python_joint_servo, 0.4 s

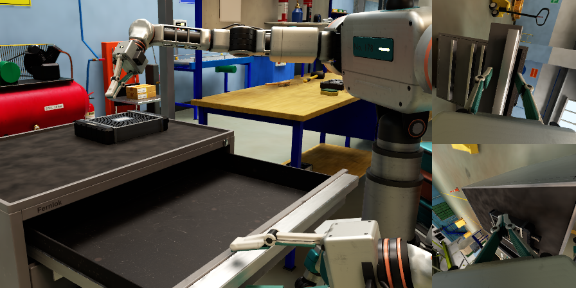R joints 97 17 -76 21 -86 81 -162, 872 -211 1003, 40 63 -67, -52 -45 -73, 0. L joints 10 59 7 73 143 -64 27, 636 590 873, 79 -54 -28, 20 -21 96, 60. Torso joints 227. Camera 776 1101 1205, -16 -95 -27, -99 17 1
right.servo_j([1.701, 0.294, -1.322, 0.365, -1.502, 1.414, -2.825])
right.gripper.move(0.000)
left.servo_j([0.179, 1.030, 0.128, 1.281, 2.502, -1.109, 0.471])
left.gripper.move(0.060)
torso.move(0.227)

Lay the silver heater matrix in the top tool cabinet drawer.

right.servo_j([1.700, 0.295, -1.322, 0.368, -1.502, 1.412, -2.823])
left.servo_j([0.102, 1.089, 0.253, 1.335, 2.517, -1.160, 0.568])
